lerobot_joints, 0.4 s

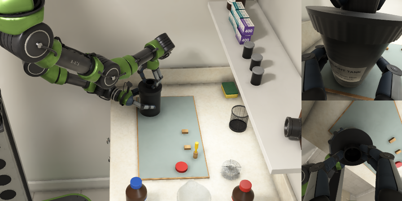R joints -30 39 49 38 -94 84, 569 134 175, 0 -3 -100, 60 -80 2, 35, tips 0 -26 144, 12 26 146, -12 27 146. L joints 2 -4 63 103 -52 -24, 570 133 77, 96 -14 -22, -14 -99 0, 95, tips 0 58 146, 12 -54 147, -12 -54 147. Torso joints 822. Base. Camera 104 -1242 1304, 25 72 -65, 95 -32 1
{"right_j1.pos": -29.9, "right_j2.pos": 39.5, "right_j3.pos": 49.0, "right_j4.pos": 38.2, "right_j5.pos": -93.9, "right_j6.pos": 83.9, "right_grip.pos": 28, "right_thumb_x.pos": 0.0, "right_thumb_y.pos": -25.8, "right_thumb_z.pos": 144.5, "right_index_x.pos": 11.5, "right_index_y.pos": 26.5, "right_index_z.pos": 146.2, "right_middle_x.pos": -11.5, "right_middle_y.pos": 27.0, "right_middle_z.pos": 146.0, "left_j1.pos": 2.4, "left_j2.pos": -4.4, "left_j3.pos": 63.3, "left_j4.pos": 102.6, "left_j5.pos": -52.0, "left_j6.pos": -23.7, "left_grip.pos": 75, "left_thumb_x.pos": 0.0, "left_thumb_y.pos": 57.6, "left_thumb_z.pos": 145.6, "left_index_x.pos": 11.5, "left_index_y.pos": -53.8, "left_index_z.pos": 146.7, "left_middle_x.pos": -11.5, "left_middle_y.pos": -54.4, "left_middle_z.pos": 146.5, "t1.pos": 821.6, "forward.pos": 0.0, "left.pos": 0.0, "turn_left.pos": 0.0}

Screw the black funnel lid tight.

{"right_j1.pos": -32.0, "right_j2.pos": 27.0, "right_j3.pos": 70.0, "right_j4.pos": 25.1, "right_j5.pos": -66.8, "right_j6.pos": 138.8, "right_grip.pos": 16, "right_thumb_x.pos": 0.0, "right_thumb_y.pos": -1.8, "right_thumb_z.pos": 134.5, "right_index_x.pos": 11.5, "right_index_y.pos": 5.5, "right_index_z.pos": 139.7, "right_middle_x.pos": -11.5, "right_middle_y.pos": 5.6, "right_middle_z.pos": 140.0, "left_j1.pos": 2.5, "left_j2.pos": -4.4, "left_j3.pos": 63.2, "left_j4.pos": 102.7, "left_j5.pos": -52.0, "left_j6.pos": -23.7, "left_grip.pos": 63, "left_thumb_x.pos": 0.0, "left_thumb_y.pos": 28.5, "left_thumb_z.pos": 145.1, "left_index_x.pos": 11.5, "left_index_y.pos": -30.4, "left_index_z.pos": 146.4, "left_middle_x.pos": -11.5, "left_middle_y.pos": -29.1, "left_middle_z.pos": 145.6, "t1.pos": 821.7, "forward.pos": 0.0, "left.pos": 0.0, "turn_left.pos": 0.0}
